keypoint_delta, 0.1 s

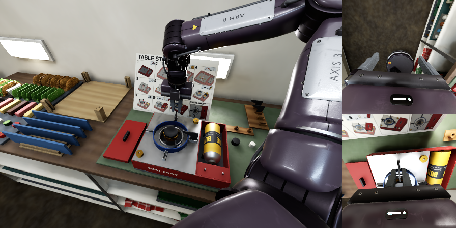R 23 378 435, 1 100 1, 97 0 -23, 16. L -538 376 -102, 0 100 0, 16 0 99, 110. Base. Head -36 43. Camera 538, 0 68 73, 100 0 0

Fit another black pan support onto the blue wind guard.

R515478504502501502501501498 L500500500500500500500500500 B500500500
